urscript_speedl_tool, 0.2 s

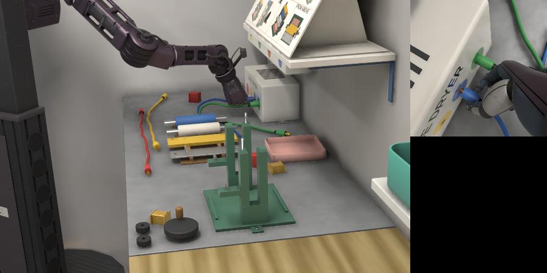R 105 579 1949, 34 58 74, 24 71 -67, 7, tips 14 24 104, 16 49 105, 6 38 52, -9 36 47, -18 35 43. Base. Camera 1447, -2 34 94, 100 5 0

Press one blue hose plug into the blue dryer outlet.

speedl(in_tool([0.007, -0.004, 0.000, -0.06, 0.05, 0.11]), a=5)
rq_move(255)
set_thumb([0.003, 0.022, -0.010])
set_index([0.003, -0.019, -0.012])
set_middle([0.000, 0.000, 0.000])
set_ring([0.000, 0.000, 0.000])
set_little([0.000, 0.000, 0.000])
set_base([0.000, 0.000, 0.00])
